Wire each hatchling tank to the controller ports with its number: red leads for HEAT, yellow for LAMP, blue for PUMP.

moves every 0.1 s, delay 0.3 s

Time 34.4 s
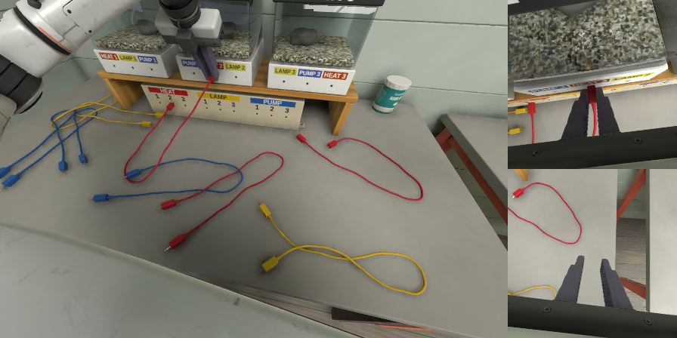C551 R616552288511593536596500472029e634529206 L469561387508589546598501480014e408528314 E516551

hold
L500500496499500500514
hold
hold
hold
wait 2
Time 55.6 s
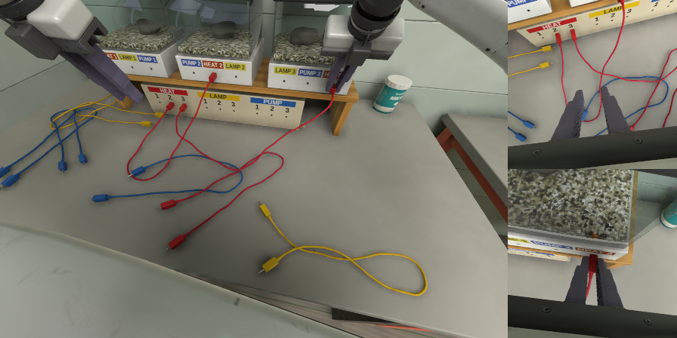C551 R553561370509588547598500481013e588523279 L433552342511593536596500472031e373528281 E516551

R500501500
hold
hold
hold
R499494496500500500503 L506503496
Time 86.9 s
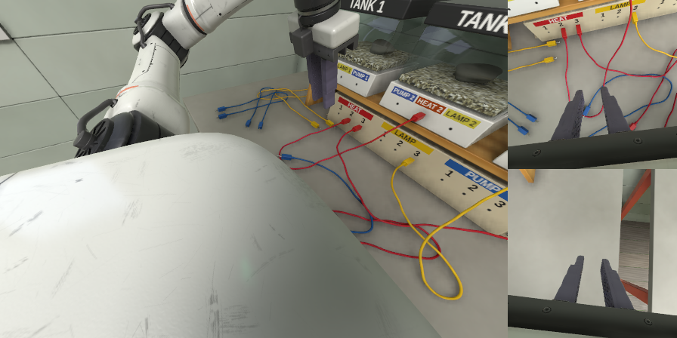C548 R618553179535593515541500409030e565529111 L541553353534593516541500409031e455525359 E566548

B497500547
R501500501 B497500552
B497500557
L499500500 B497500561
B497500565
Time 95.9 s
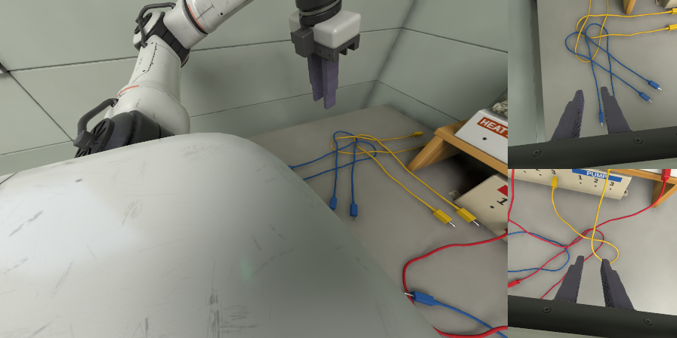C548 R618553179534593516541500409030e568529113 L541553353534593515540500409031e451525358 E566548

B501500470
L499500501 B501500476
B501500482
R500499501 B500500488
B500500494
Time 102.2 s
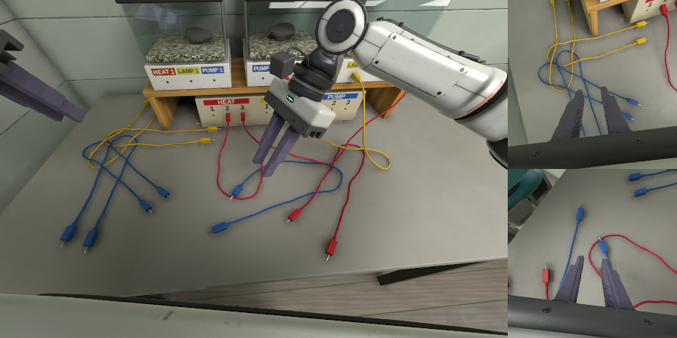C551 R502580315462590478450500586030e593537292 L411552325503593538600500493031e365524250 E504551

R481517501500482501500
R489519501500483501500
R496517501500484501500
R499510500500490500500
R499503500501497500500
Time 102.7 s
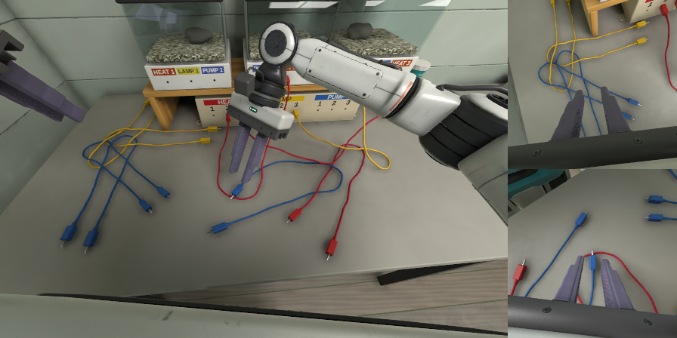C551 R490588315471589465423500564030e573539298 L411552325503593537600500493031e365524250 E504551

R500500500
hold
R500500500500500500491
R500504500
R500509500
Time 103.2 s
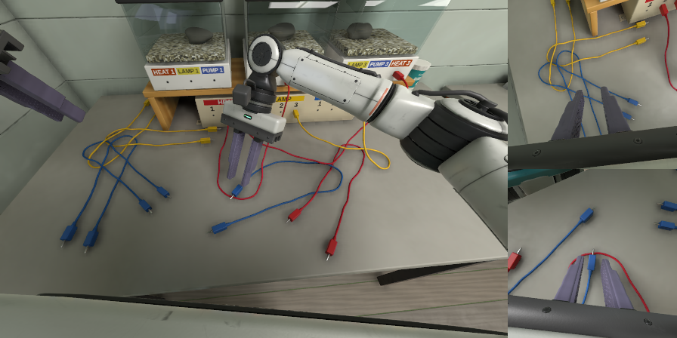C551 R490592315475589462416500554030e568541299 L411552325503593538600500493031e365524250 E504551

R500511500
R500510500501501500500
R500506500
R501502499500500500500
hold
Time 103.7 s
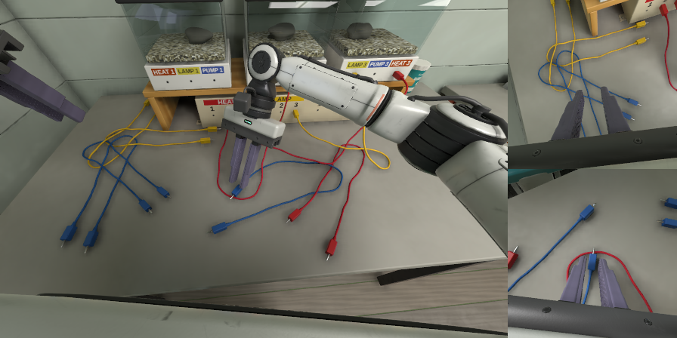C551 R490595315475589462416500554021e568543299 L411552325503593537600500493031e365524250 E504551

R500500500500500500496
hold
hold
hold
hold
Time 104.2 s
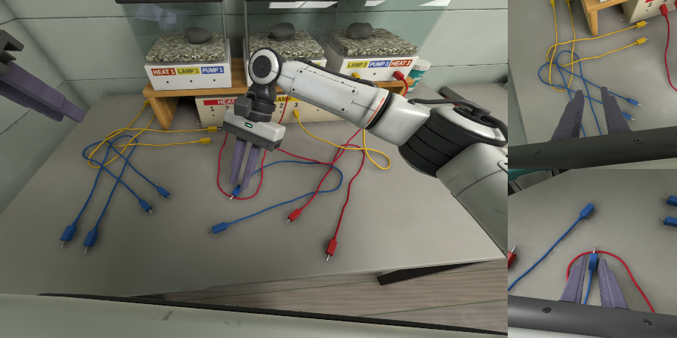C551 R490596315475589462416500554019e568544299 L411552325503593537600500493031e365524250 E504551

hold
R499504501
R499509501
R499511500
R500510500
R500506500
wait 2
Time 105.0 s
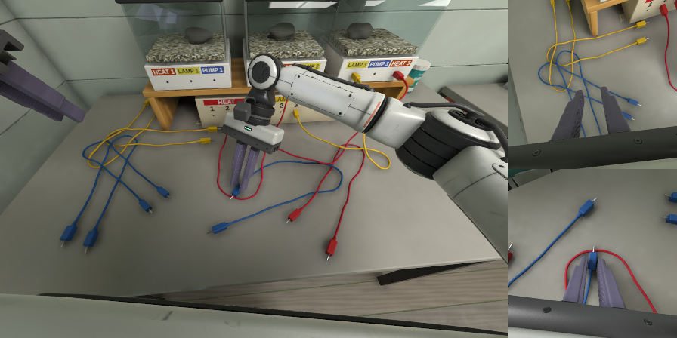C551 R489599315475589462416500554017e568546298 L411552325503593537600500493031e365524250 E504551

R500500500499500500483
hold
hold
hold
hold
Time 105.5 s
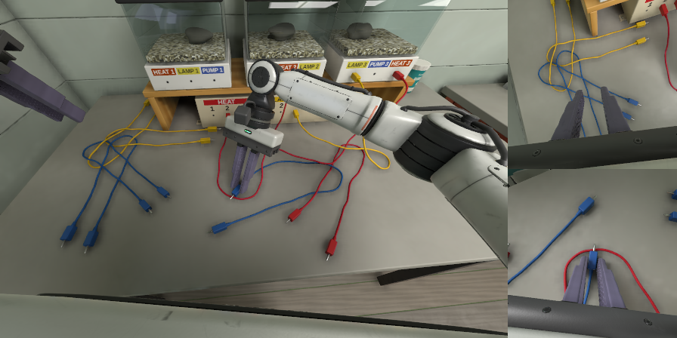C551 R489601315475589462416500554017e568546298 L411552325503593538600500493031e365524250 E504551

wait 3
R501492500500508500500
R502482501500515500500
R504470502500517500500e522486498
R504461502500518500500e521481498
R504456502500518500500e518479498
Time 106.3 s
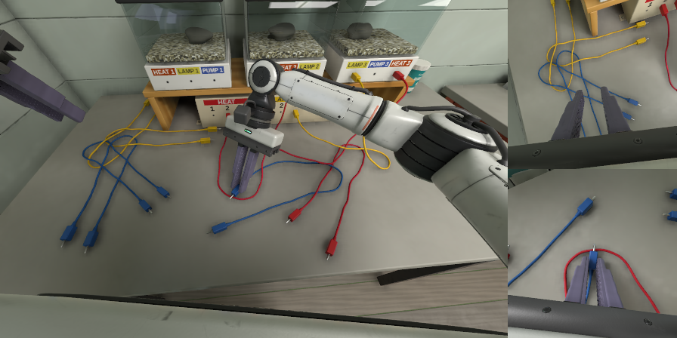C551 R489600315473589463419500558013e569546298 L411552325503593537600500493031e365524250 E504551

R504454503499517500500e516477497
R506454504499517500500
R509454506500517500500
R515457509500518500500
R521462513499518500500
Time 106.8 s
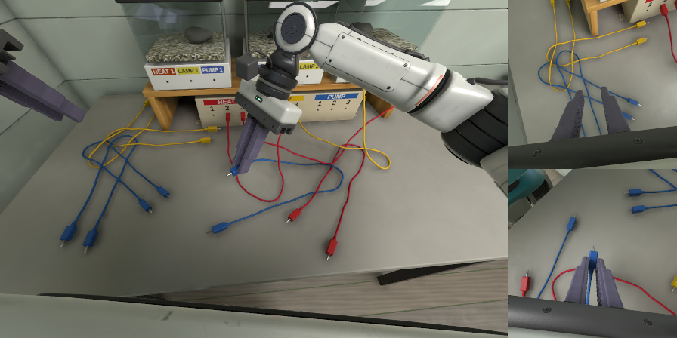C551 R491581317463589474441499580013e580536297 L411552325503593537600500493031e365524250 E504551

R528470517499517500500
R534478521500517500500e524487488
R538487523500518500500e527492486
R540494524500518500500e526498486
R540498525500517500500e524501486
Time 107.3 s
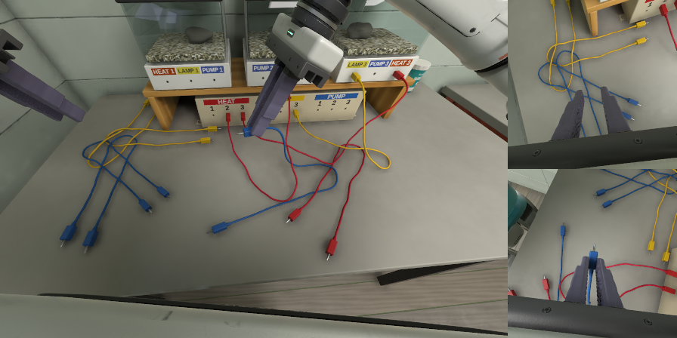C551 R502556323456589488474500597013e589525293 L411551325503593538600500493031e365524250 E504551

R540500525500517500500e520499487
R540501525500518499500
R540500525500518499500
R541500525500518500500
R541501524500517500500
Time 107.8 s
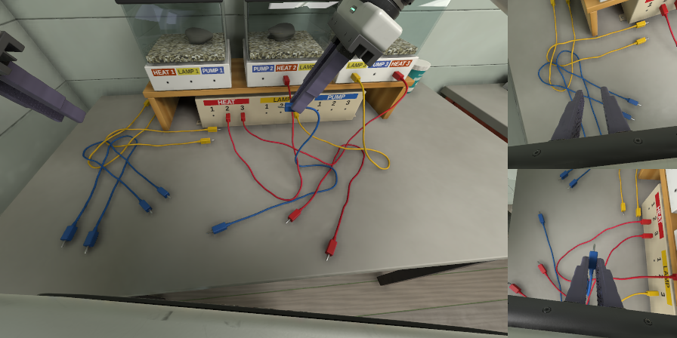C551 R521553335454589502505500600013e603524286 L411552325503593537600500493031e365525250 E504551

R540500524500517500500
R540500525501518499500
R540500525501518499500e508496492
R540500525500518500500e505495495
R541501525500518500500e503497497
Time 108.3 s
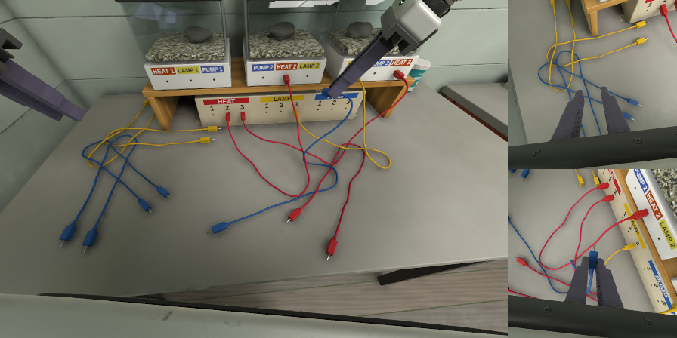C551 R546552350458589518541501591013e611524280 L411551325503593538600500493031e365524251 E504551

R540505525500518499500
R537511525500518499500
R533518525501517500500
R527528523501517500500
R520536521500518499500
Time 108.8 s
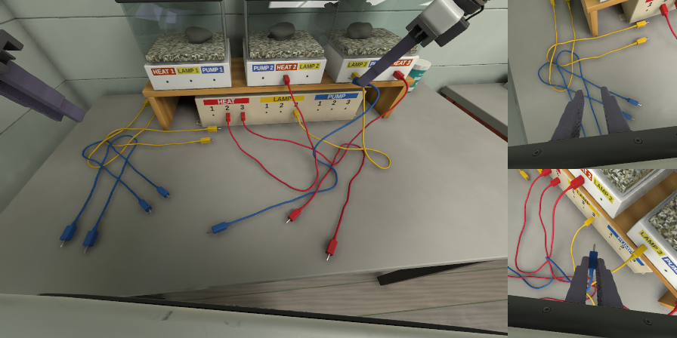C551 R569553364467589531570501571013e613523277 L411552325503593537600500493031e365524250 E504551

R512542517500518499500
R507546515501519499500e502514500
R501544512501518500500e501514500
R499539509501518500500e498513504
R498531507500517500500e496509503
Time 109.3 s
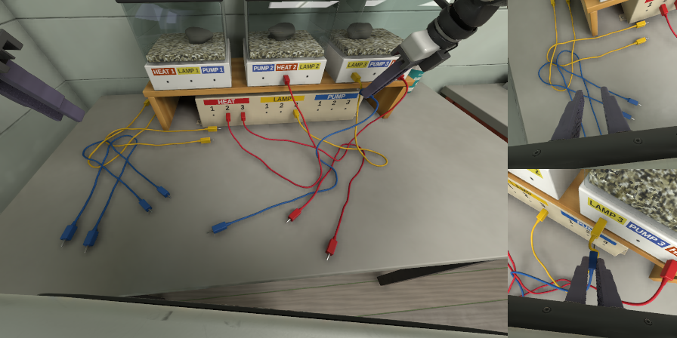C551 R582570376480589540590500544013e613529278 L411551325503593538600500493031e365524251 E504551

R499521505500516500500
R500510502500510500500
hold
hold
hold
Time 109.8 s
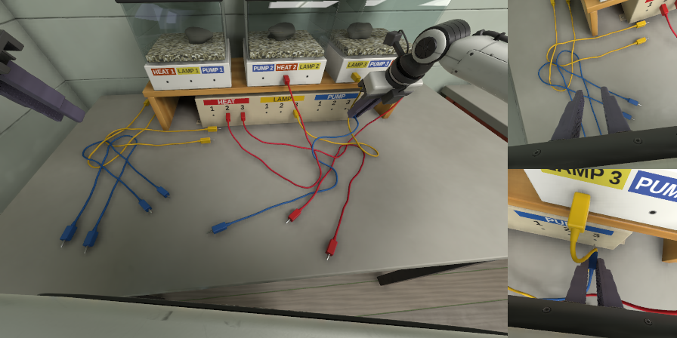C551 R582589381495589546599500512013e612535280 L411552325503593537600500493031e365524250 E504551

R500493497
R501485493
R501475489
R501467486
R502463483
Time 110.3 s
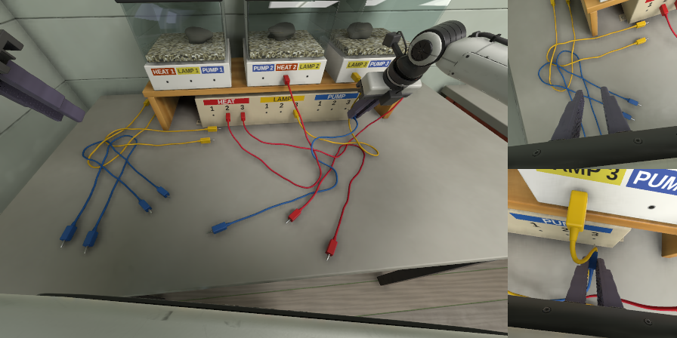C551 R582588380496589546600500509013e612535279 L411552325503593537600500493031e365524250 E504551

R502462483
R502462484e505483493
R503463486e504482493
R510469493
R517478502
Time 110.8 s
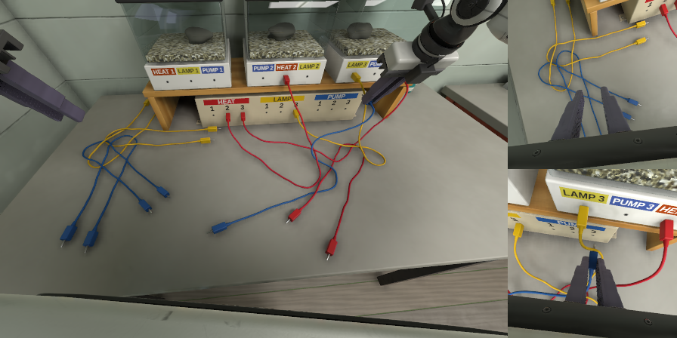C551 R583569371496589546600500509013e616528275 L411552325503593537600500493031e365524250 E504551

R517492508
R514502509500501500500
R508504506
hold
hold
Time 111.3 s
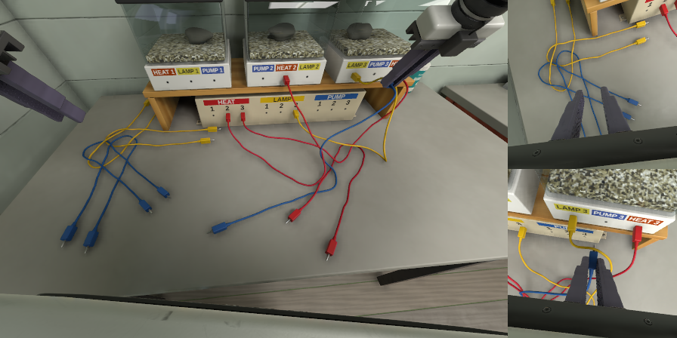C551 R590558371496589545600500509013e617523273 L411552325503593537600500493031e365524250 E504551

hold
hold
R499502492493500499500
R497503484486500499500
R495503477483500499500
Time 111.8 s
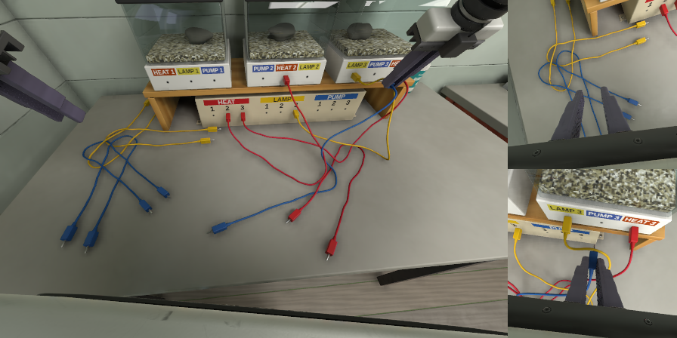C551 R591558372496589546600500508013e617523274 L411552325503593537600500493031e365524250 E504551

R494504471483500498500
R490503469483500498500
R484501472484500499500
R476500482490499499500
R471499492e492496504
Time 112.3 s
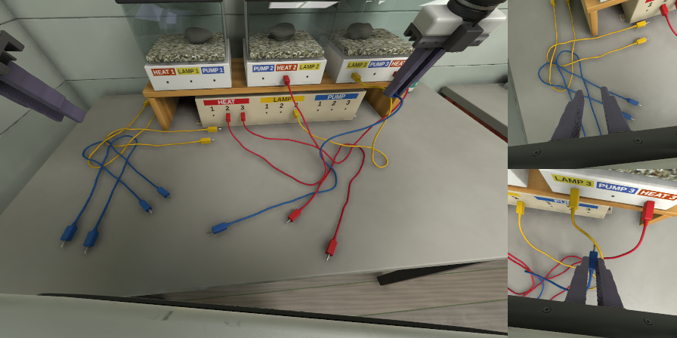C551 R589560360498598521600500508013e611520278 L411552325503593537600500493031e365524250 E504551

R470499503506500501500e500498499
R472500512514500502500
R475502518517500502500
R478504522517500502500
R484505521517500502500
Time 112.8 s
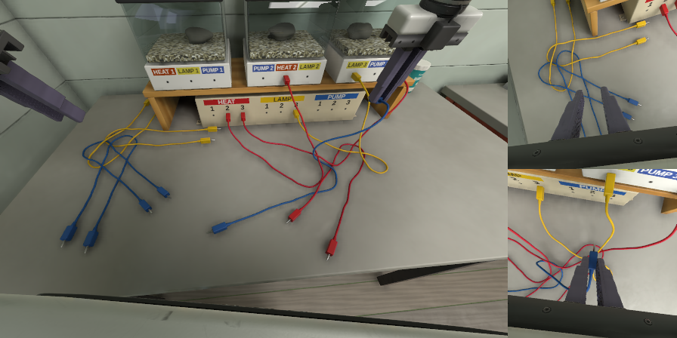C551 R574560355499599516600500509013e607518282 L411552325503593537600500493031e365524250 E504551

R489503516516500502500
R494501508510500502500
hold
hold
R500507503
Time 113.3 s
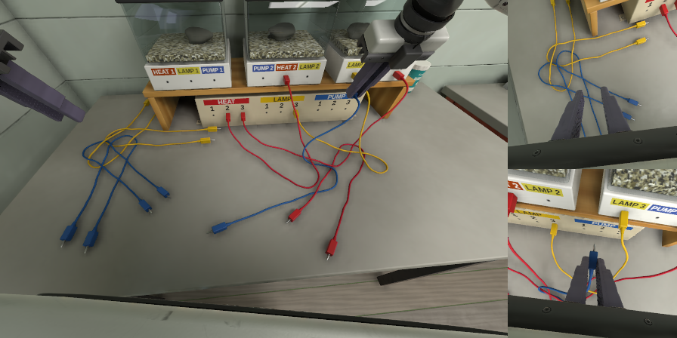C551 R565562365496589545600500509013e612523279 L411552325503593537600500493031e365524250 E504551

R501515507
R501524512
R501531516
R501536517e494512507
R502537518e495513505
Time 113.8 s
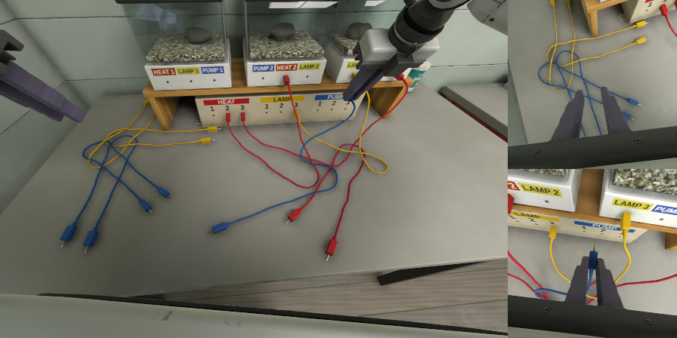C551 R565566367496589546600501509013e612525279 L411552325503593538600500493031e365524250 E504551

R509534518e496513504
R517530516501500500500
R526520511
R533510507
R528504504
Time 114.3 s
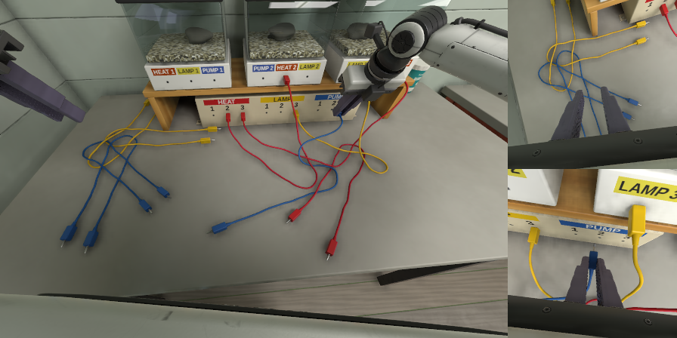C551 R568585377496589545600501509013e609532282 L411552325503593537600500493031e365524250 E504551

R520502502
R510501501
hold
hold
R499500503
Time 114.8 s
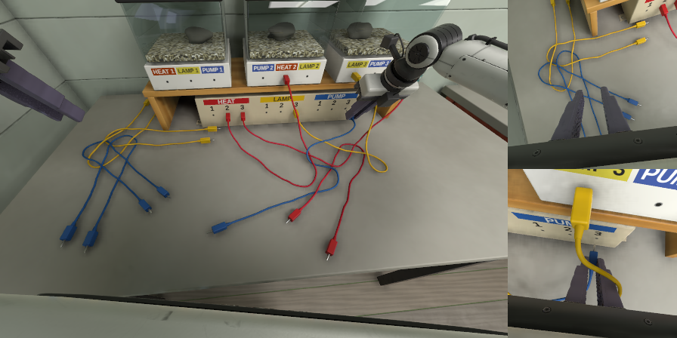C551 R581590380495589546600501509013e612535279 L411551325503593538600500493031e365524250 E504551

R497500506
R498500507501500500500
R498500506
R499500506
R500500507501500500500
R499500508
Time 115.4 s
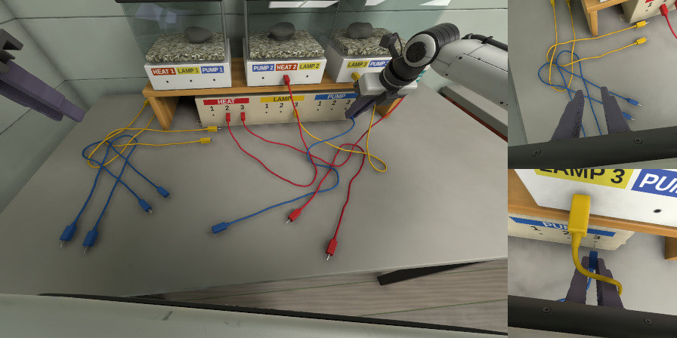C551 R581590382496588546600500509013e611535281 L411552325503593537600500493031e365524250 E504551

R498500509
R498500508
hold
R499500505502500500500
hold
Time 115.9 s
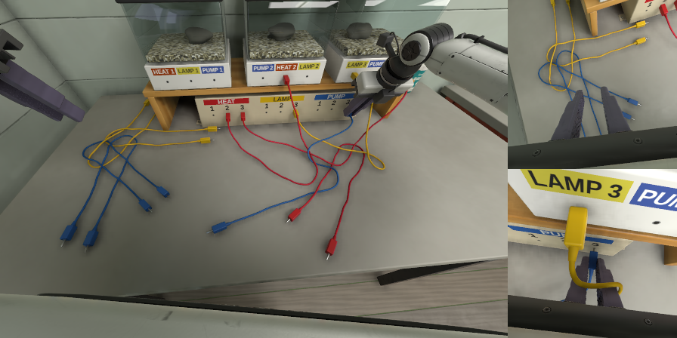C551 R581590385496588547600500508013e608536283 L411551325503593538600500493031e365524251 E504551

hold
R498501510
R498503516503499500500
R498504518504499501500
R498504517505500501500
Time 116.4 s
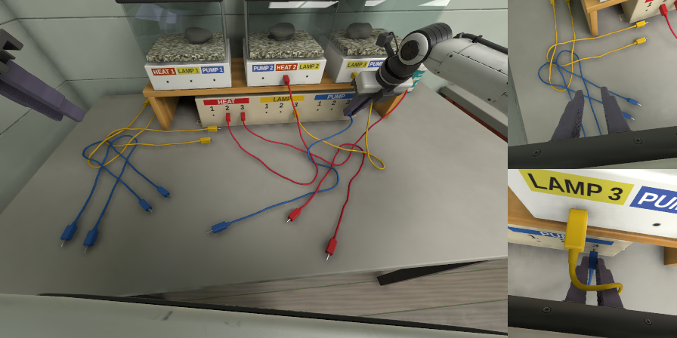C551 R581590386496588547600500508013e608536284 L411551325503593538600500493031e365524251 E504551

R498504518
R499504516
R499502508502500500500
R500501501500500500500
R500500497499500500500
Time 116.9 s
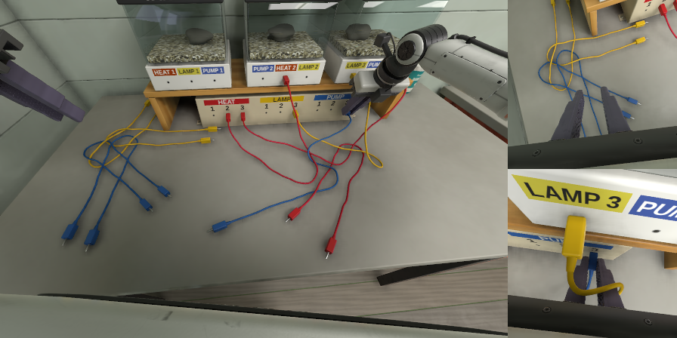C551 R580590389496588548600500508014e606537286 L411551325503592538600500493031e365524252 E504551

R500499494498500500500
R499499494
R499499494
R500499493e502495499
R500499494
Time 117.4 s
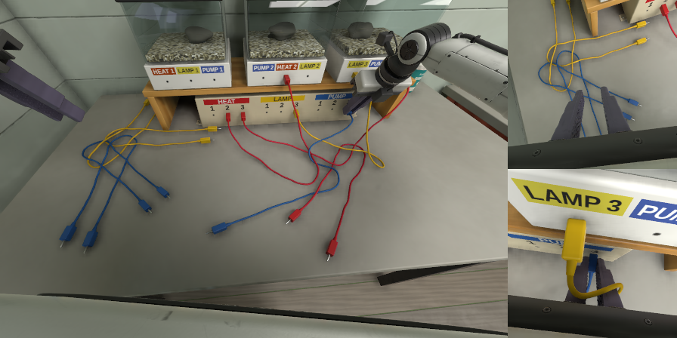C551 R581590387496588548600500508013e607536283 L411552325503593537600500493031e365524250 E504551

hold
hold
R500499493498499500514
hold
hold
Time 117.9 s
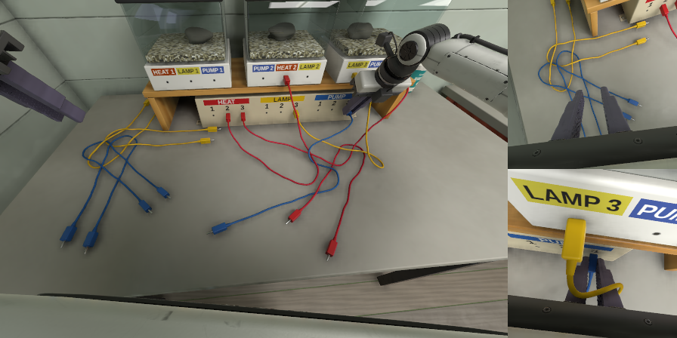C551 R581590387496588548600500508013e607536283 L411552325503593537600500493031e365524250 E504551

hold
hold
hold
hold
hold
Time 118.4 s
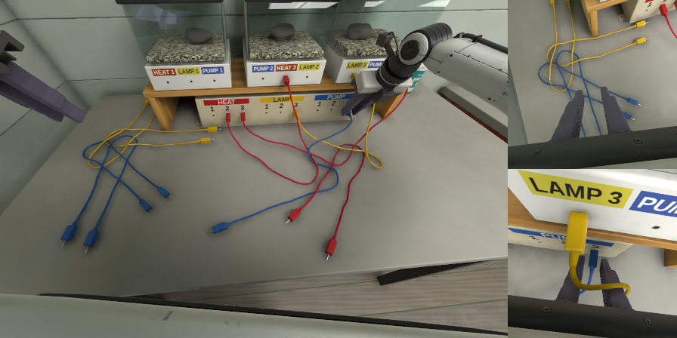C551 R581590386495588547600500509027e607535284 L411552325503593538600500493031e365524251 E504551

R500500500
hold
hold
R500493498500500500503 L505503504
R501483495 L511507509
R501470491500501500500 L517511513500503500500
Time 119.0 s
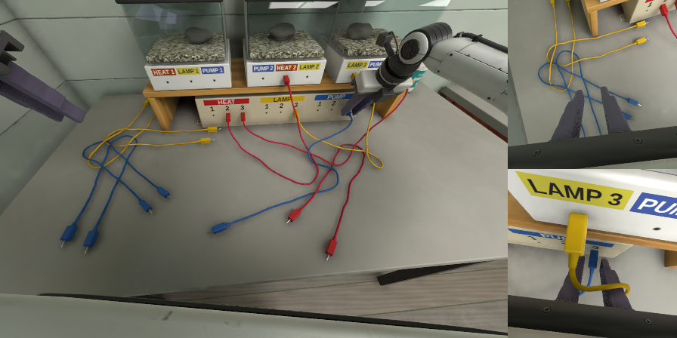C551 R581590386495588546600500509027e607535283 L411552325503593537600500493031e365524250 E504551

R501461488 L522514516501507500500
R502455485499501500500 L524515518501512500500
R503453481 L524515519501517500500
R505456474498502500500e511479486 L524515519502519499500
R508460467498503500500 L524515518502518499500
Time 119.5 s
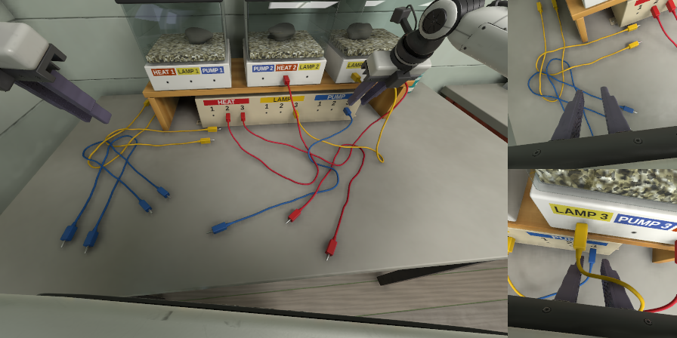C551 R581576381496588547600500508030e610531281 L420557332505593538599500485031e367523256 E504551

R511469460498503500500 L524514518501518499500
R513480455497503500500 L525515519501518499500
R514490452496504500500 L524515519502518499500
R515496450496504500500 L523515518502518499500e510499517
R515499449497503500500 L524515518502518499500
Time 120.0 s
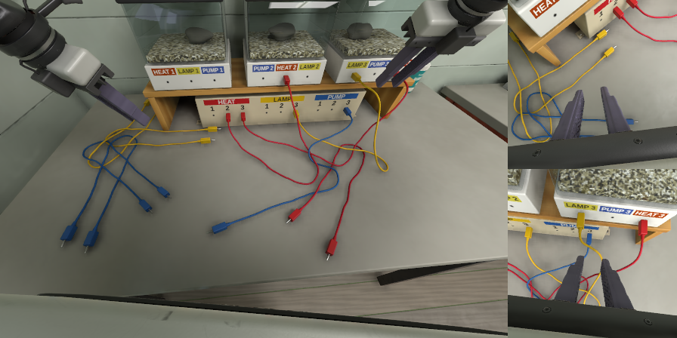C551 R585554364498589545600500504030e617521273 L433566342519592535588500452031e371523264 E504551

R515501449497503500500 L524514519502518499500
R515501449497503501500 L524516518501518499500
R515501450497503501500 L523517518501518499500
R513501452497502500500 L523517518501518499500
R512501456497501500500 L522518517501518499500
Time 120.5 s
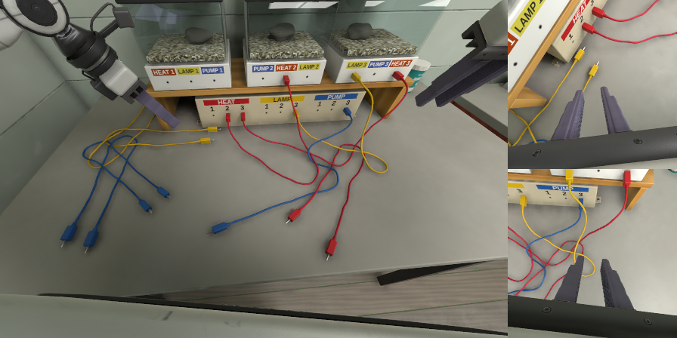C551 R593552336502591541600500497030e629523255 L446574353532591528565500424031e377523275 E504551

R509501467498501501500 L519522515502518499500
R505502478 L516524513502518499500
R502501489 L509522508501514499500
L503517503500509499500
R500500500499500500500 L500509500
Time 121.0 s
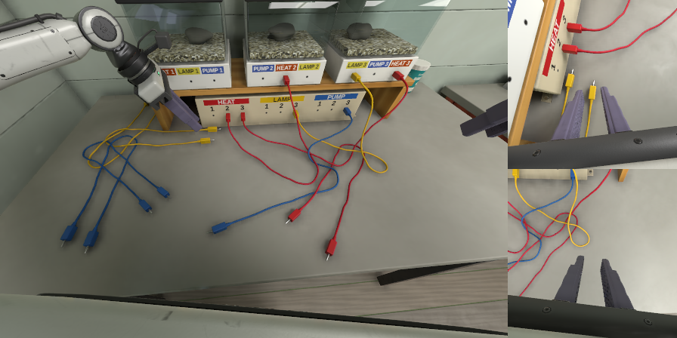C551 R600552315502592539600500493030e636527236 L457584361541590517538500408031e388528288 E504551

L499503500501501500500
hold
hold
L499505499e499498499
L499511498
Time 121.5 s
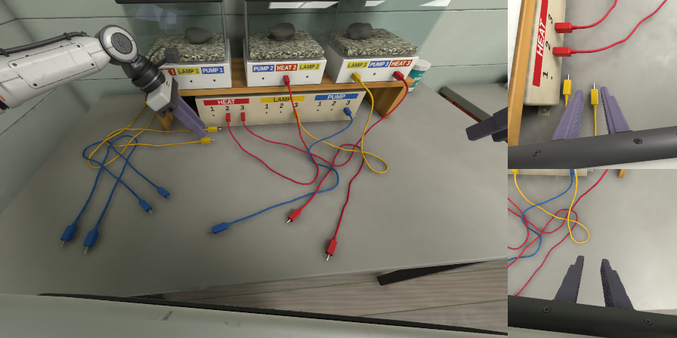C551 R600552312502593538600500493030e636528234 L460592363544589511523500403031e392533292 E504551

L499514499
L499517499
L499516500
L499513500
L500507500
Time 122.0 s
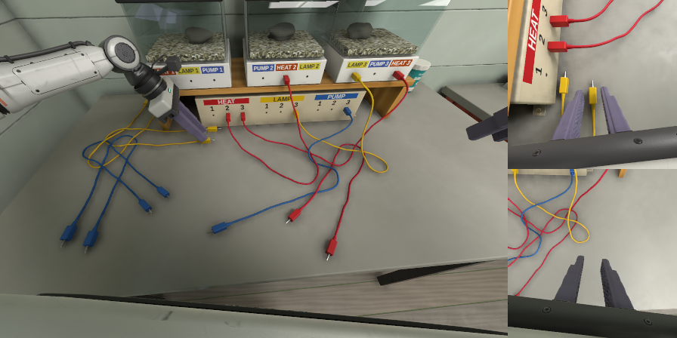C551 R600552312502593537600500493030e636528234 L460596363544589511523500403031e391533291 E504551

L500502500
hold
L500500500500500500470
hold
L500500500
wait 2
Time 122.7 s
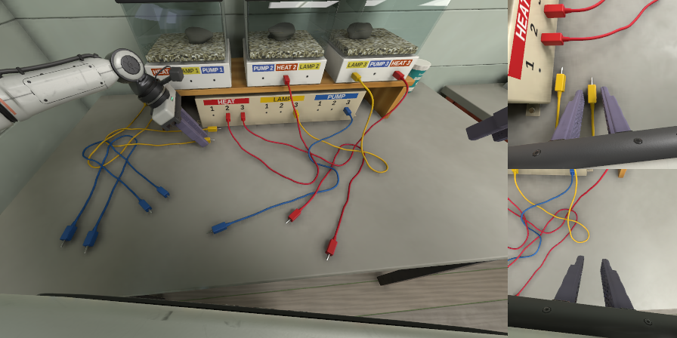C551 R600552312502593538600500493030e636528234 L459601363544589511524500403031e391536291 E504551

hold
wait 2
L500492500500498500500
L500481500500494500500
L500469500500490500500
L501459500500486500500e494478494
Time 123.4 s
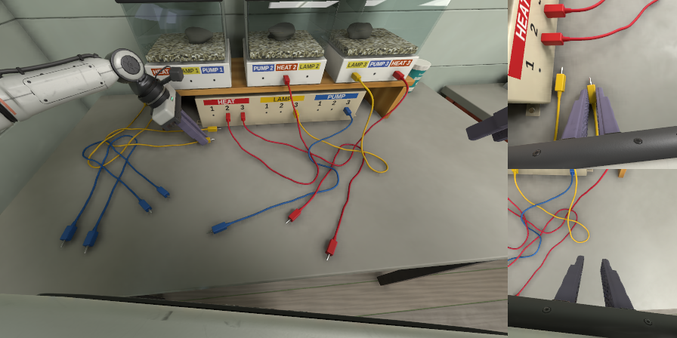C551 R600552312502593537600500493030e636528234 L459601363544589511524500403014e391536291 E504551

L500452500499484500500e496475495
L501449500499483500500e498475495
L505448500500483500500
L510450501500483500500
L520455504500483500500
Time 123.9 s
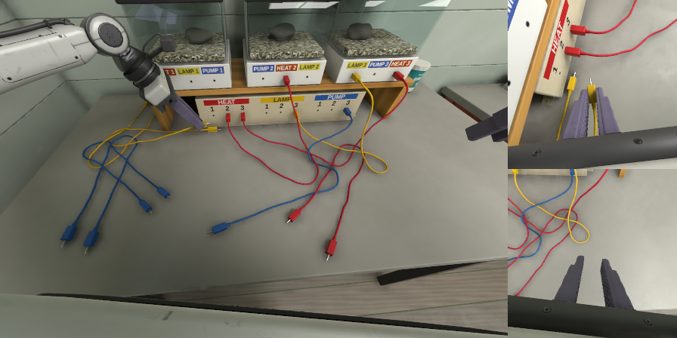C551 R600552312502593538600500493030e636528234 L459583363541589520544500410014e388527288 E504551

L531462506500483500500
L542474508500482500500e534474515
L548485509500482500500e541477517
L551493509500483499500e545483517
Re500497498 L551500509500483499500e549487516
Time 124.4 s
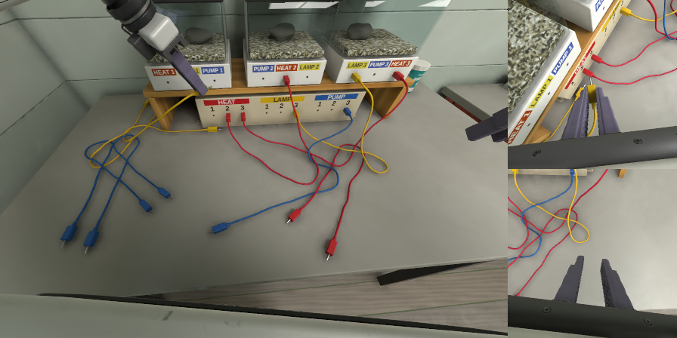C551 R600552312502593537600500493030e636528234 L468557364532589532571500429014e395514291 E504551

L551506510501482500500e552491514
L549513510501482500500e554496512
L542525509501483499500e550504510
L533536509501483499500e545512509
L521544509500483499500e535517507
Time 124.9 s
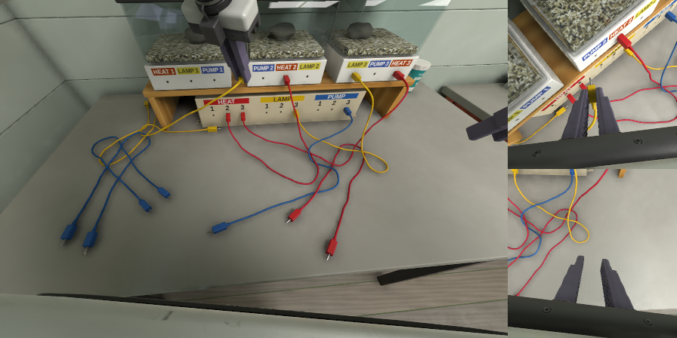C551 R600552312502593538600500493030e636527233 L496554369519589541590500457014e422504300 E504551

L511548507500483499500
L504548505501484500500
L501544504501485500500
L499533503500488500500
L499522502500492500500
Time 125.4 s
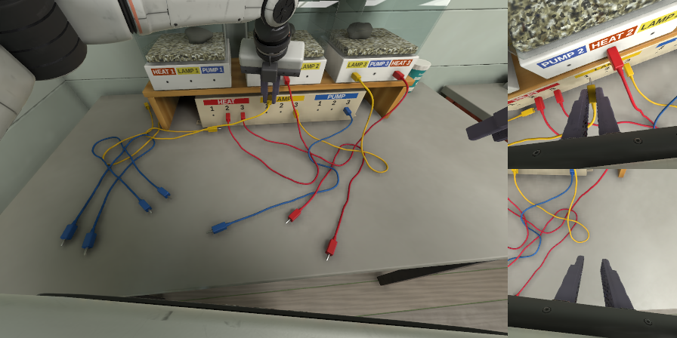C551 R600552312502593537600500493030e636527233 L511574374505589545599500489014e444511304 E504551

L500511500
L500503500
hold
hold
L499500502
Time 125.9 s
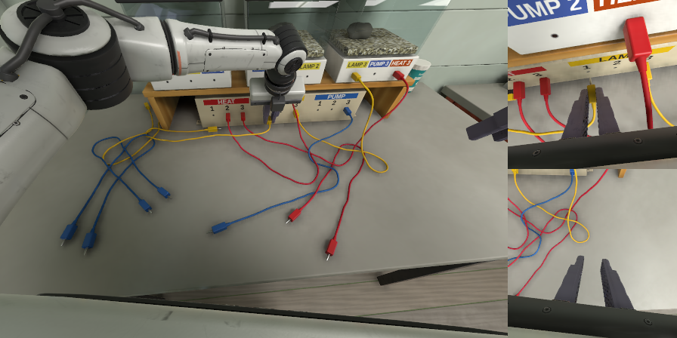C551 R600552312502593537600500493030e636527233 L512590375496589546600500508014e451519306 E504551

L498500505501499500500
L498500505
L499500505
L500500506e503500499
L500500507501501500500e504499500
L500500509
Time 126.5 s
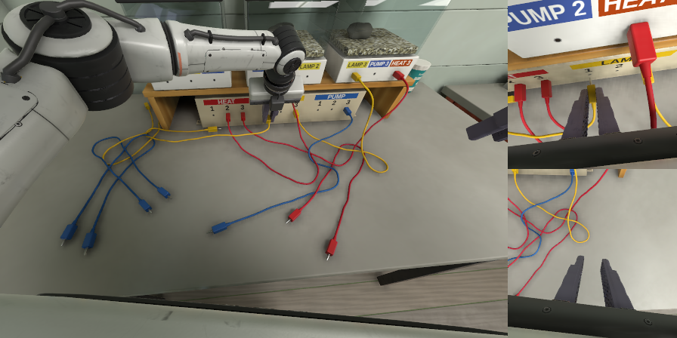C551 R600552312502593537600500493030e636527233 L511590377496589546600500509014e451520306 E504551

L499500510502500500500
L499501508
hold
hold
hold
